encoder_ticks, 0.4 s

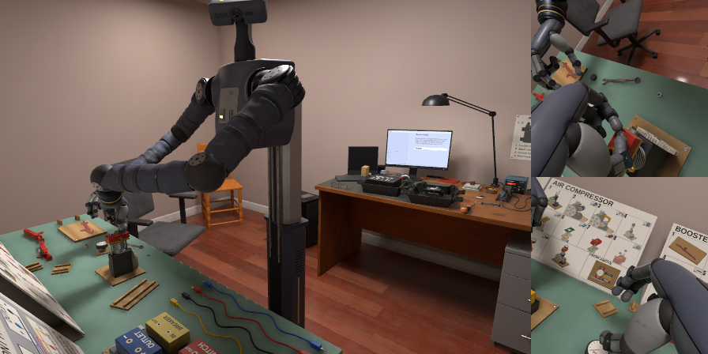R joints 6 60 -38 91 -19 16 90, 498 -279 983, 29 51 -81, 83 29 47, 46, tips 15 16 124, 24 77 126, 7 77 126, -10 40 66, -21 39 60. L joints 54 13 -75 75 85 -63 -57, 470 -64 989, 1 1 -100, 29 96 1, 0, tips 17 -34 106, 19 -55 108, 7 -44 64, -9 -41 57, -21 -40 52. Torso joints 906. Base. Camera 637 977 1383, -54 -81 -23, -83 56 -2
2115,2736,1611,3088,1831,2235,3066,46,15,16,124,24,77,126,7,77,126,-10,40,66,-21,39,60,2662,2200,1195,2900,3013,1330,1398,0,17,-34,106,19,-55,108,7,-44,64,-9,-41,57,-21,-40,52,906,0,0,2048

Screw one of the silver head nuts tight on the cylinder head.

2116,2737,1609,3090,1830,2233,3068,46,15,16,124,24,77,126,7,78,125,-10,40,66,-21,39,60,2711,2088,1184,2703,3120,1127,1011,0,18,-33,106,19,-56,107,7,-44,64,-10,-40,58,-21,-40,52,905,0,0,2048
